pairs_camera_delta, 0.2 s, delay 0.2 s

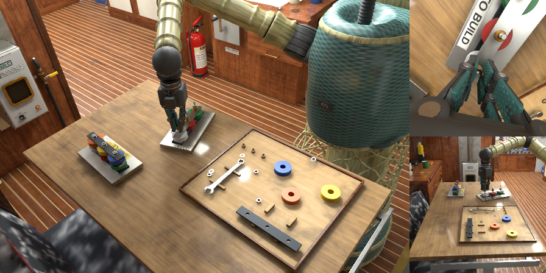R -89 -44 1178, 9 76 65, 98 4 -18, 11. Camera 1653, -9 -76 -64

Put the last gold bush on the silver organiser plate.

position x=+1 y=+8 z=+7 rotation rx=+0.1 ry=-0.1 rz=+0.0 grip=-3
